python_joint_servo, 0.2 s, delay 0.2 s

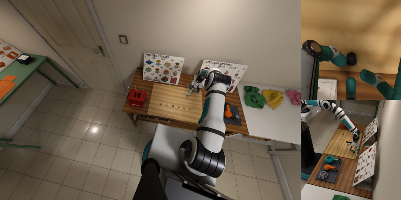R joints 4 77 56 0 47 -51, 736 -45 46, 0 0 -100, 67 74 0, 31, tips 0 -24 133, 113 -37 129, 14 19 133, -14 19 133, -113 -37 129. Torso joints 886. Base. Camera 6 207 963, 45 15 -88, 31 -95 0
arm.servo_j([0.067, 1.338, 0.985, 0.000, 0.813, -0.897])
arm.gripper.move(0.031)
arm.move_thumb(0.000, -0.024, 0.133)
arm.move_index(0.113, -0.037, 0.129)
arm.move_middle(0.014, 0.019, 0.133)
arm.move_ring(-0.014, 0.019, 0.133)
arm.move_little(-0.113, -0.037, 0.129)
torso.move(0.886)
base.move(0.000, 0.000, 0.000)

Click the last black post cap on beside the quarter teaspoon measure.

arm.servo_j([0.068, 1.364, 0.970, 0.000, 0.803, -0.898])
arm.move_index(0.113, -0.036, 0.129)
arm.move_middle(0.014, 0.019, 0.132)
arm.move_ring(-0.014, 0.019, 0.132)
arm.move_little(-0.112, -0.037, 0.130)
